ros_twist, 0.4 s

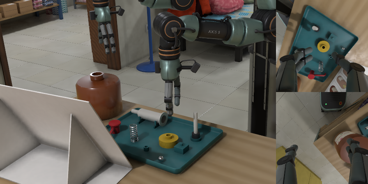R 487 -203 199, 0 0 -100, 0 100 0, 126, tips 0 -75 146, 12 74 147, -12 74 147. L 415 270 126, 0 0 -100, 50 87 0, 50, tips 0 34 146, 12 -33 147, -12 -33 147. Base. Camera 823 1331 645, -26 -89 -38, -95 31 -7

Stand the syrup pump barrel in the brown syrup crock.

right_twist: {linear: {x: 0.000, y: 0.000, z: 0.000}, angular: {x: 0.00, y: 0.00, z: 0.00}}
right_gripper: {position: 0.126}
right_thumb: {thumb_x: 0.000, thumb_y: 0.000, thumb_z: 0.000}
right_index: {index_x: 0.000, index_y: 0.000, index_z: 0.000}
right_middle: {middle_x: 0.000, middle_y: 0.000, middle_z: 0.000}
left_twist: {linear: {x: 0.000, y: 0.000, z: 0.000}, angular: {x: 0.00, y: 0.00, z: 0.00}}
left_gripper: {position: 0.050}
left_thumb: {thumb_x: 0.000, thumb_y: 0.000, thumb_z: 0.000}
left_index: {index_x: 0.000, index_y: 0.000, index_z: 0.000}
left_middle: {middle_x: 0.000, middle_y: 0.000, middle_z: 0.000}
cmd_vel: {linear: {x: -0.090, y: 0.068}, angular: {z: -0.575}}
